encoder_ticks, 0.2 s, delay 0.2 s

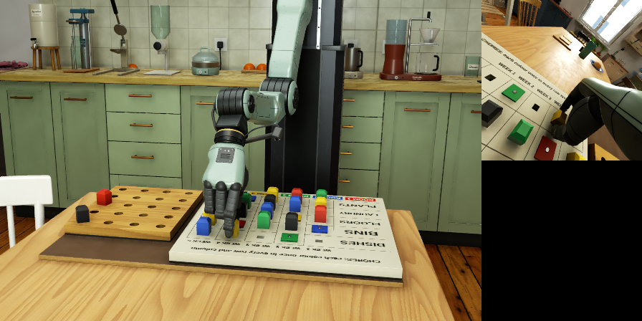R joints 6 24 77 6 -63 -11, 746 -27 57, 2 0 -100, 100 7 2, 18, tips 19 30 149, 20 82 150, 8 52 83, -13 49 73. Torso joints 648. Camera 1775 248 463, -94 -23 -25, -24 97 1
2113,2323,2921,2121,1327,1928,18,19,30,149,20,82,150,8,52,83,-13,49,73,648

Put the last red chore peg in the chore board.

2127,2325,2981,2126,1264,1922,18,20,30,149,20,82,150,8,52,89,-13,48,79,648
